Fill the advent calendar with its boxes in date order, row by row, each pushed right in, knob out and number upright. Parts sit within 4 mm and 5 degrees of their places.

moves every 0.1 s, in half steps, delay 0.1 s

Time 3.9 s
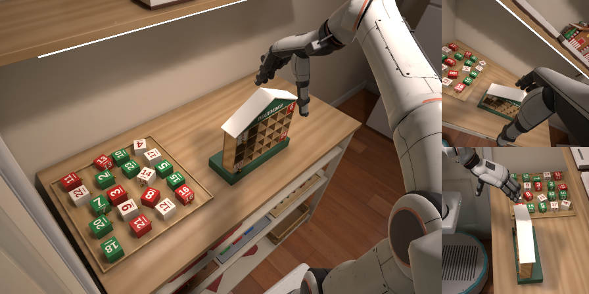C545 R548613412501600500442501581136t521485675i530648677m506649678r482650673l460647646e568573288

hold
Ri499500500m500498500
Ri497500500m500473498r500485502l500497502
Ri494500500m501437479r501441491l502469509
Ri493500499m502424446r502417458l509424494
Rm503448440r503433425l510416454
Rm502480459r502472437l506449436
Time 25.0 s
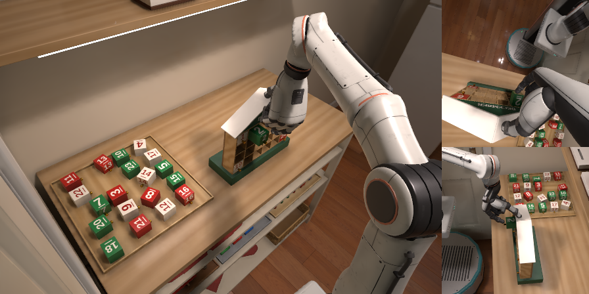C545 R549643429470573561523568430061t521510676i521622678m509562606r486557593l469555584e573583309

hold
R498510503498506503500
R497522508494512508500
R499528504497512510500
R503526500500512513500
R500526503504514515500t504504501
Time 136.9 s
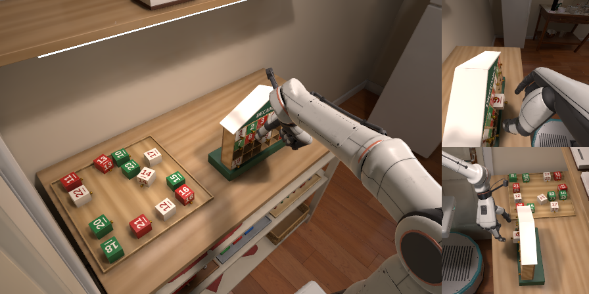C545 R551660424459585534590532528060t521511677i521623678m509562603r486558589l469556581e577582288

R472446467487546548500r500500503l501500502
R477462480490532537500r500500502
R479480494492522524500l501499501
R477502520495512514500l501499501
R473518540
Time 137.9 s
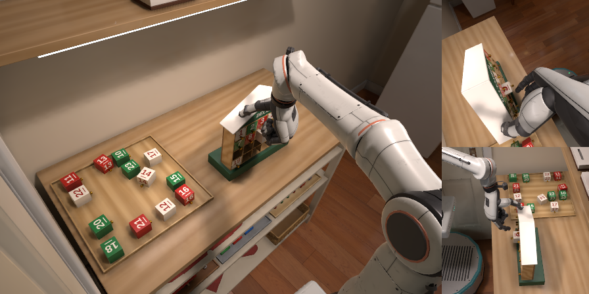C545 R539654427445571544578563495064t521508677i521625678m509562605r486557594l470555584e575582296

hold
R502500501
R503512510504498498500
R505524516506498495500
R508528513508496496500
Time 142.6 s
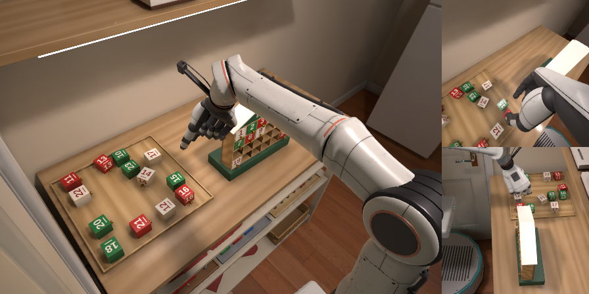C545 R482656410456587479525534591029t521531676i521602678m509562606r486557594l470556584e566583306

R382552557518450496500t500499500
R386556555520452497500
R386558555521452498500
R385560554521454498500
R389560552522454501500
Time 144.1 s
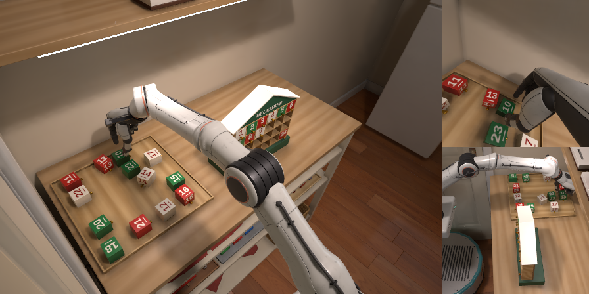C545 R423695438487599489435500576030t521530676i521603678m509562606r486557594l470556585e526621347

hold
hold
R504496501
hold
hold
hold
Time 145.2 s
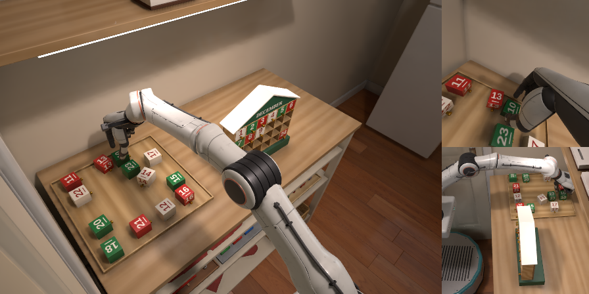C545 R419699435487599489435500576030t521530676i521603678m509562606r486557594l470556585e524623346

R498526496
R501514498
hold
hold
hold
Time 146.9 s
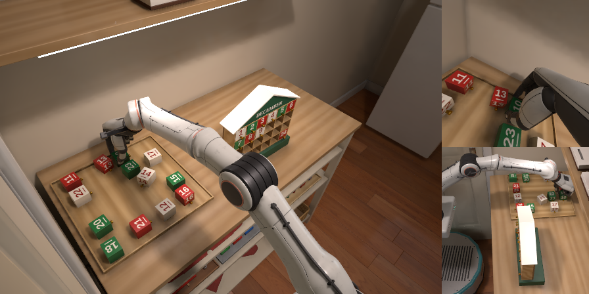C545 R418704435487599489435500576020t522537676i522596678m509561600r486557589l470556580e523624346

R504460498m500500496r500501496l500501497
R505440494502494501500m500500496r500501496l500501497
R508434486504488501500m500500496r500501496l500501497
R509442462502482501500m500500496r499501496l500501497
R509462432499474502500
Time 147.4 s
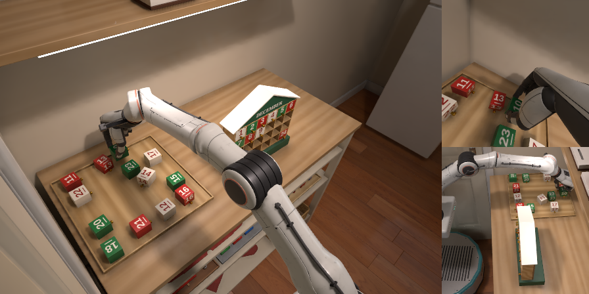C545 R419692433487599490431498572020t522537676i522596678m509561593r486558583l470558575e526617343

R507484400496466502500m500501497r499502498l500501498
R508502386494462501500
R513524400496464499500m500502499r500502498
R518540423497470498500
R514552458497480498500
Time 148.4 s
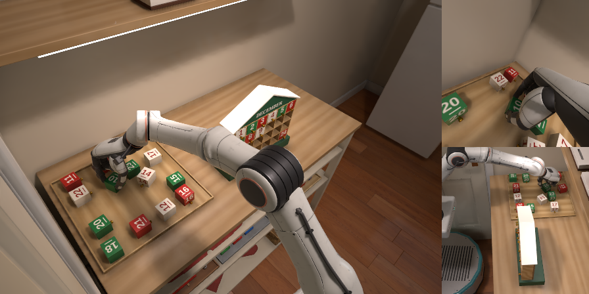C545 R422704403492598484409500542021t522537676i522596678m509564589r486561579l469559572e530608336

hold
hold
Rt502519495i502481495
Rt501507499i501493499
Rt500499500i500501500
Rt500499500i500501500
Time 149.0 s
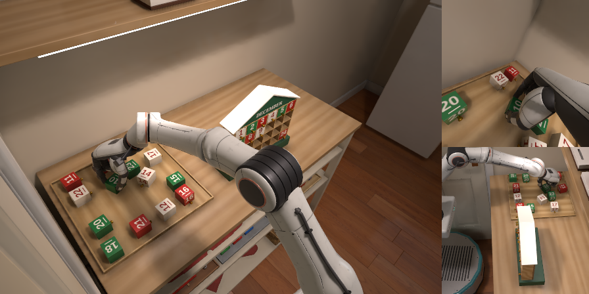C545 R422704403493598484409500542022t522536676i522597678m509564589r486561579l469559572e530608336

Rt500498500i500501500
Rt500498500i500502500
Rt500495500i500505500m500499502r500499502l500499502
Rm500499508r500496504l500500504
Ri500502500m500499508r500498508l500499505
Rm500500509r500499506l502496505
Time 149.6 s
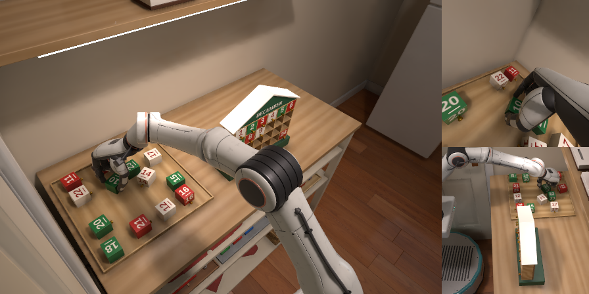C545 R422704403493598484409500542031t521530676i522603678m509562596r486557584l469559576e530608336

R503496500m500499508r500500504l501497505
R504482498m500500503r500500503l501499505
R504466501499500502500m500500503r500500503l500501504
R508460509489502504500m500500502r500500503l501500503
R517468518478502509500m500500503r500500503
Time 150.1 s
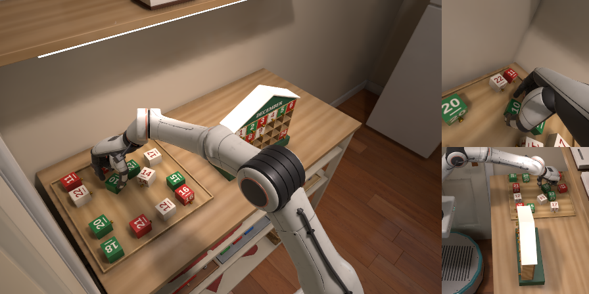C545 R422699404491598481409500543031t521530676i522603678m509562604r486558591l470556584e531607336

R529476532465504516500r500500503
R534484538458504519500
R527502530468504516500
R515518514480502510500
R506528502
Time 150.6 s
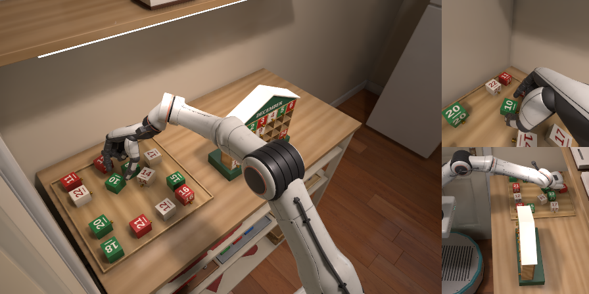C545 R428697409478587457411500545031t521530676i522603678m509562605r486557594l470556584e534614347

R504530501496500502500
R503518500
hold
hold
hold
R501486498
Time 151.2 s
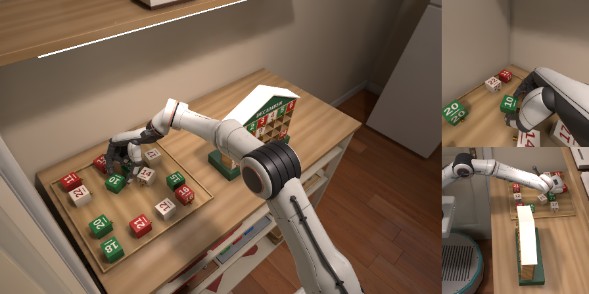C545 R428701410477586455411500545031t521530676i522603678m509562606r486557594l470556584e534616348

R503472502i499500499
R504466518500498500500
R505472534502496501500
R504488531
R502498517500498500500i500500501
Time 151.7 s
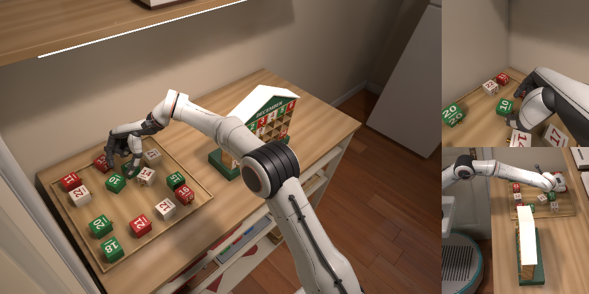C545 R428695415478587455410499544031t521530676i521603677m509562606r486557594l470556584e534619351

R501500506
hold
R503498500500500500500
hold
R501500498
R497506488
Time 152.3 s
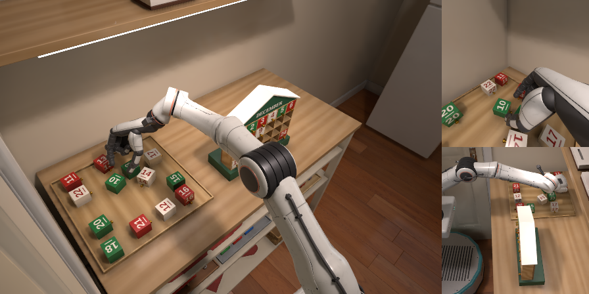C545 R428696416479587455410500543031t521530676i521603678m509562606r486557594l470556584e533621352

R492514477
R491524476
R495530484
R499530492
R501524496
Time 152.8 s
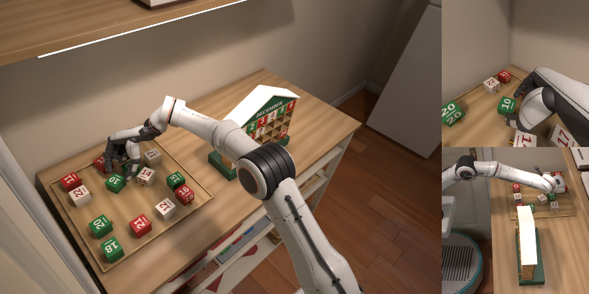C545 R426702412479587455410500543031t521530676i521603678m509562606r486557594l470556584e532620351

R502514497
hold
hold
hold
Rt500503500i500496500
Rt500505500i500494500
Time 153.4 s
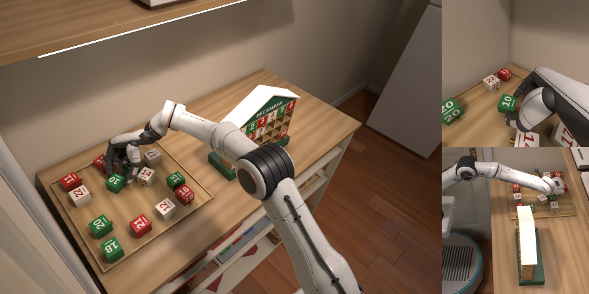C545 R426704411479587455410500543030t521531676i521603678m509562606r486557594l470556584e532620351

Ri500493499
Rt500504500i500493499
Rt500504500i500498500
Rt500508498i501492498m500500498r500500499l500500499
Rt501517496i502482496m500499495r500500496l500500496
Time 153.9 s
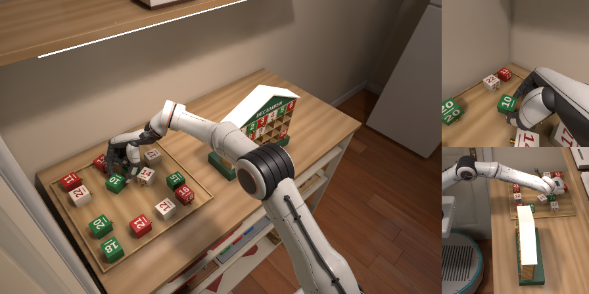C545 R426704411479587455410500543022t522536677i522597678m509562605r486557593l470556584e532620351

Rt502524493i504474492l501500496
R503494500m500500495r500500496l501501496
R503480500t502525493i503475492m500500495r500500496l501501496
R503462500500502500500i503475493m500500496r500500496
R505446496500508497500m500500496r500501496l500501497
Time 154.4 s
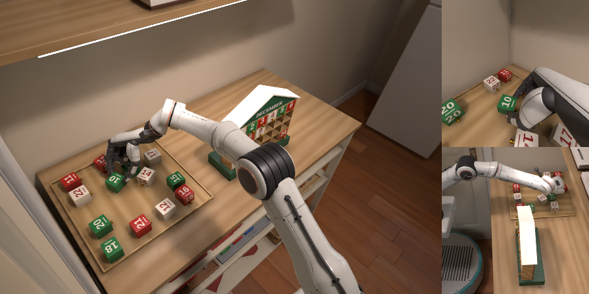C545 R426701411478587455410500544020t521536676i521595678m509561597r486557586l470557578e532619350

R513436492500514493500m500500496r500501496l500501497
R539442484501526486500m500500496r499501496l500501497
R565452476500534480500m500501496r499501496l500501497
R588460466498538479500
R603466462497540478500m500502498r500502498l500501499
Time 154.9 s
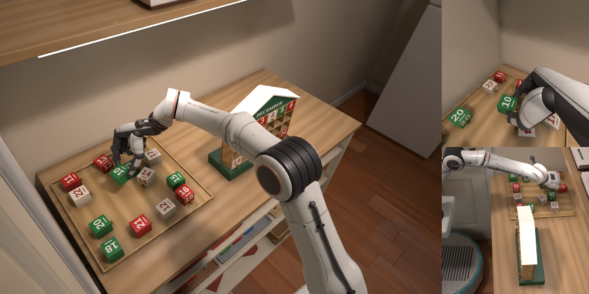C545 R439687407478589460425511565021t521537676i522596678m509562591r486559581l469558573e543600335

R613470459498540479500
R621472455500540480500
R626474455500540483500
R628478456499542484500
R628482459501542486500
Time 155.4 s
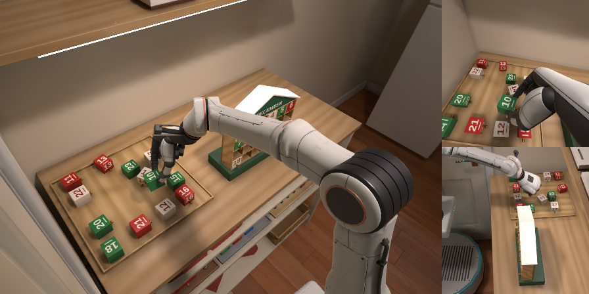C545 R470680395476592468459520589021t521537676i522596678m509564590r486560580l469559573e564584309

R630484463504540488500
R633484472504540491500
R636486482504544491500
R632488497506544492500
R635490513508544493500
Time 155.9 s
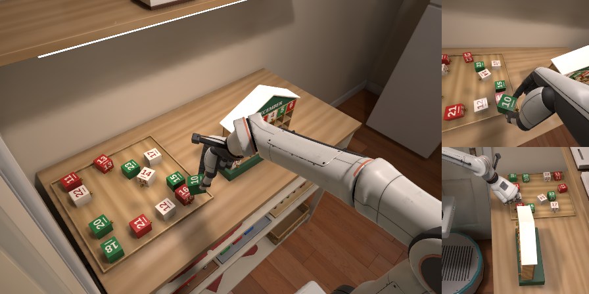C545 R505676389470594484499516599021t521537676i522596678m509564590r486560580l469559573e582583282

R632490531508544493500
R622490547509544494500
R614490561511542496500
R613490569511542496500
R607490577512542497500
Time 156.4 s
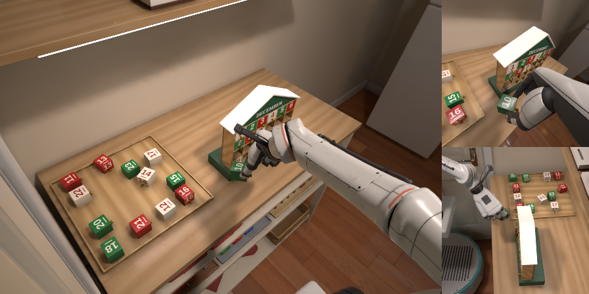C545 R537673403468595505538508592021t521537676i522596678m509564590r486560580l469559573e583584273

R601490585516542499500
R592490591516540502500
R584488595516536505500
R571492593517534508500
R556494589517530510500t503525494m500500499r499501499
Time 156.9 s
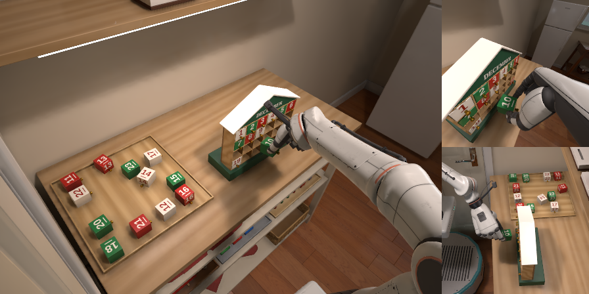C545 R560670427468591527566501575021t521537676i522596678m509564590r486560580l469559573e577582284

R534496571514524511500
R512496544510516510500
R500498523508510506500
hold
hold
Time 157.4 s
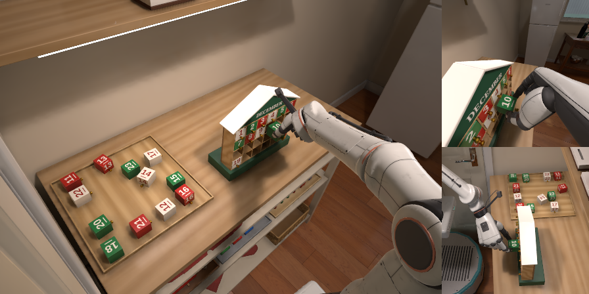C545 R564670439466586539575501566021t522537676i522596678m509564589r485561580l469559572e576582292

hold
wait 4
R500500500
hold
hold
hold
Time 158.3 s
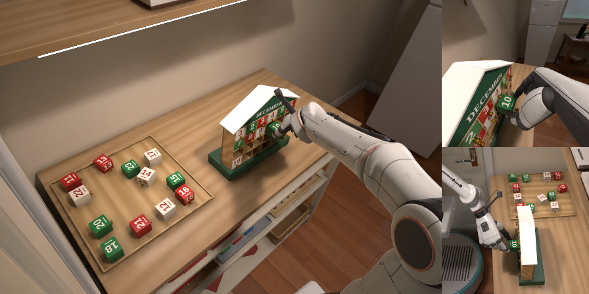C545 R564670439466586539575500566021t522537676i522596678m509564589r485561580l469559572e576582292

R500498500498498499500
R498496503
R495496506498498499500
R491498508
R491500508500502500500
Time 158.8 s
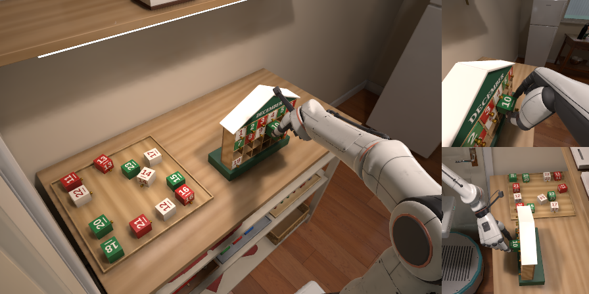C545 R563670440466586537574500567021t522537676i522596678m509564589r485561580l469559572e576582294

R492502507500504500500
R494502505
hold
Rt505525493
hold
R498502503502502501500
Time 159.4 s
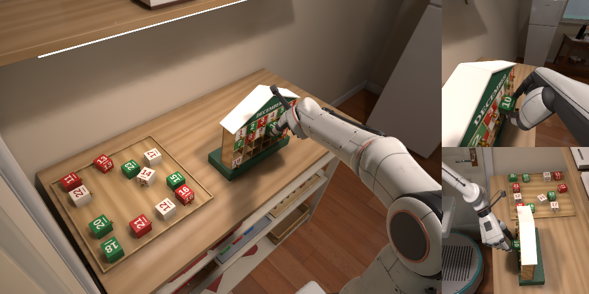C545 R562670441467586538576500565021t521537676i522596678m509564589r485561580l469559572e576582295

R491504508
R484506515500502500500
R482506521
R482504521
R486504515
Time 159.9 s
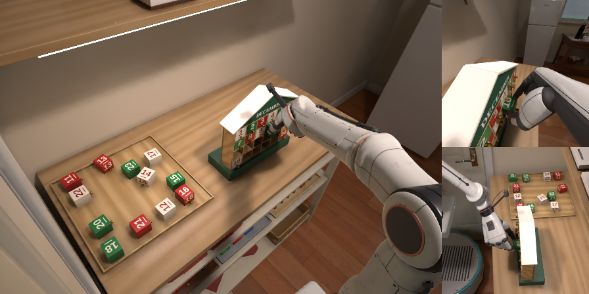C545 R560670444467586538577500564021t521537676i522595678m509564589r485561580l469559572e575582299

hold
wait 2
R497502500t503513497i502487497
R498500499t499500500i500499500
R500500497t500499500i500501500
R504500495499502502500t500498500i500501500
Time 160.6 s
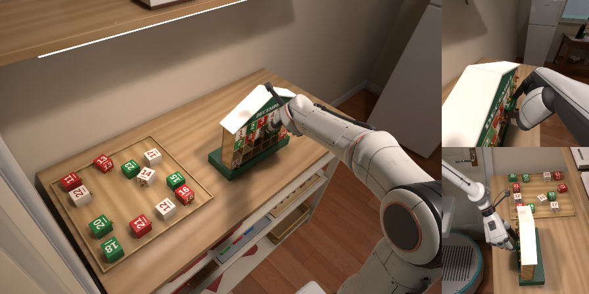C545 R559670445467586539577500564023t521535676i522597678m509564589r485561580l469559572e575582299

R512500487496504505500t500498500i500501500
R521498478493506510500t500497500i500502500
R529498472486510515500t500492500i500509500m500499506r500500504l501498503
R534496471481514518500t500487500i500513500m500499508r500498505l501496505
R528484483475520526500t500484500i500516500m499500510r500497510l501498507
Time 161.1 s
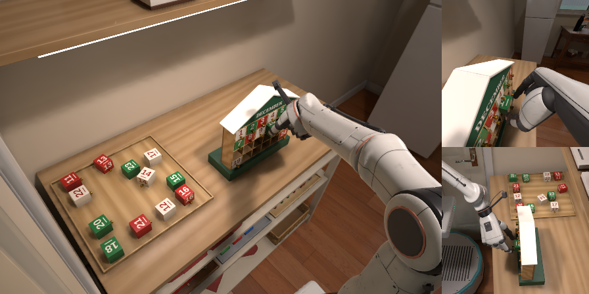C545 R564670439462586535580512559033t521529676i522604678m509563592r485560582l469558574e576582296

R521472498468526536500t501483500i500516500m499500509l501499505
R517464508459530544500t501483500i500517500m500499507r500501505
R517460510454534551500t500487500i500512499m500499505r500500503l500500502
R517458510453534552500t500493500r500500503l500500502
R519458512452536554500i500502500l501500503
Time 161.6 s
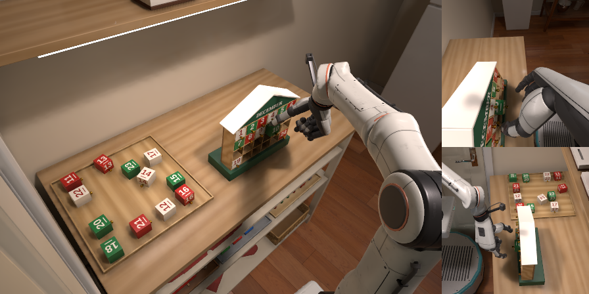C545 R568661439438576522579557524070t521504676i521629678m509562605r486558592l469556581e577584311

R518460509452536554500r500499502
R520462507454534555500l501500502
R518462506455534554500
R514466505458532549500
R505478506468524539500
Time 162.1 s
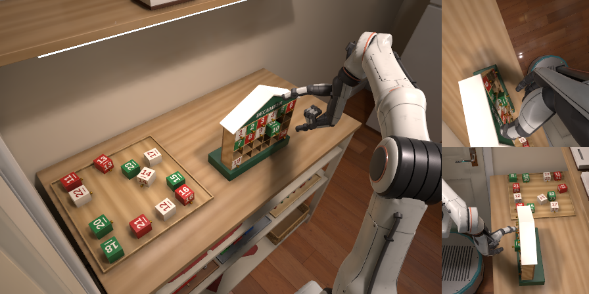C545 R572649441415548522541586471072t521503676i521630678m509562605r486557594l470556585e587592332

R496490509478514526500
R477506518489508514500
R461520526496502505500
R458522523499500502500
R470518517
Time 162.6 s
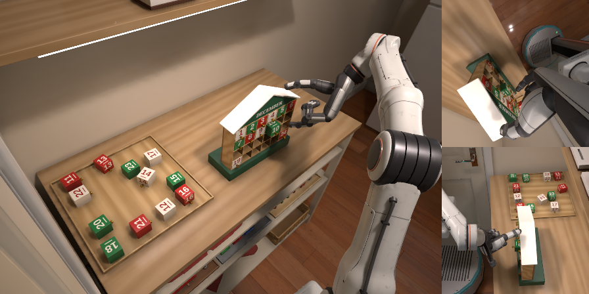C545 R566649446410537525523587456072t521503676i521630678m509562605r486557594l470556585e588597340

R487506508
hold
R500498497
hold
R498500499
R497514500502502501500
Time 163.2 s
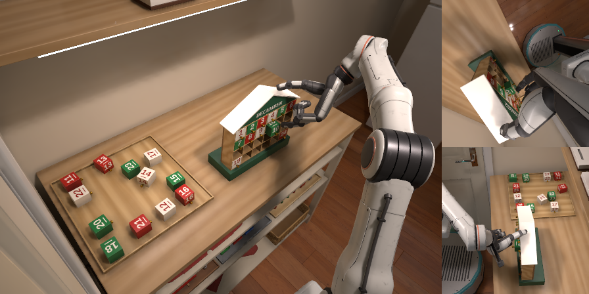C545 R563651448410536525523587456072t521503676i521630678m509562605r486557594l470556585e587597341

R494530501503504500500
R496536499503504502500
R495532496502504504500
R494524498510502507500t501507501
R490516500518502509500t503512502
